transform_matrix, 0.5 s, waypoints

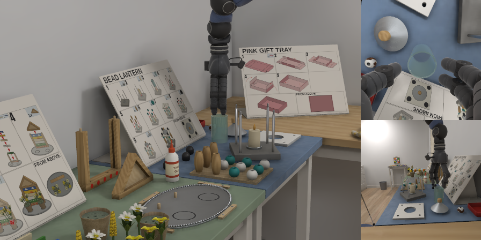R 616 -785 122, 0 0 -100, 11 99 0, 64, tips 0 -44 176, 15 43 178, -15 42 178. Base. Camera 729 1198 538, 1 -97 -23, -100 -1 -2
matrix: -0.993 0.114 -0.001 0.616 0.114 0.993 0.001 -0.785 0.001 0.001 -1.000 0.122; gripper: 0.064; thumb: 0.000 -0.044 0.176; index: 0.015 0.043 0.178; middle: -0.015 0.042 0.178
base: 0.000 0.000 0.000

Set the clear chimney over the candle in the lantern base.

matrix: -0.993 0.115 -0.002 0.617 0.115 0.993 0.001 -0.784 0.002 0.001 -1.000 0.084; middle: -0.015 0.043 0.178
